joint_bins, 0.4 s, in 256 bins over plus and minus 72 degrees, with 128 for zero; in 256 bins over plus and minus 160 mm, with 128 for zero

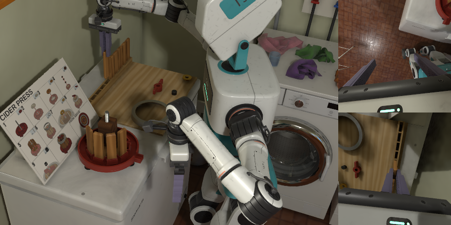R joints 104 58 -93 65 -87 101 -59, 522 -474 197, 0 0 -100, 92 -39 0, 11. L joints 153 82 -117 130 -60 111 -128, 270 340 259, 0 0 -100, 0 -100 0, 128. Torso joints 378. Base. Camera 377 1271 1243, -6 -78 -62, -100 5 5

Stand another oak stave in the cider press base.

135 127 125 152 137 130 149 0 128 128 128 128 128 128 128 255 127 128 128 128
